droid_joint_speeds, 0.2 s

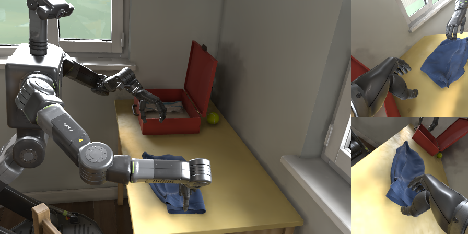R joints 63 52 -53 54 -73 87 90, 519 -402 44, 0 3 -100, 11 99 3, 59, tips 15 10 125, 21 84 126, 4 84 125, -13 84 122, -28 86 109. L joints 53 31 -52 123 34 -74 47, 468 14 152, 16 -26 -95, -87 42 -26, 60, tips 15 -10 124, 21 -84 126, 4 -84 125, -13 -84 122, -28 -87 109. Torso joints 245. Base. Camera 225 -1330 818, 22 88 -43, 97 -21 8

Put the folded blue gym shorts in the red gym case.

[0.00, -0.03, -0.01, -0.05, -0.01, -0.01, -0.03, 0.38, 0.000, 0.000, 0.000, 0.000, 0.000, 0.000, 0.000, 0.000, 0.000, 0.000, 0.000, 0.000, 0.000, 0.000, 0.000, 0.00, 0.00, 0.00, 0.00, 0.00, 0.00, 0.00, 0.38, 0.000, 0.000, 0.000, 0.000, 0.000, 0.000, 0.000, 0.000, 0.000, 0.000, 0.000, 0.000, 0.000, 0.000, 0.000, 0.000, 0.000, 0.000, 0.00]
